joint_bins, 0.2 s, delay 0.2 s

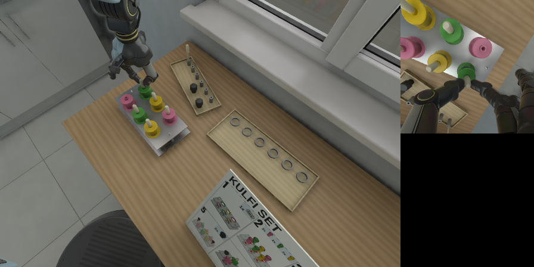R joints 18 47 12 102 -10 34 -81, 718 -84 136, -1 6 -100, 17 98 6, 8, tips 0 -16 176, 30 102 173, 0 15 178, -30 102 173. Torso joints 624. Base. Camera 304 -419 689, 42 13 -90, 26 -97 -2

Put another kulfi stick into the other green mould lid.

128 128 128 128 128 128 128 19 128 125 128 128 128 128 128 130 128 128 128 128 128 128 128 128
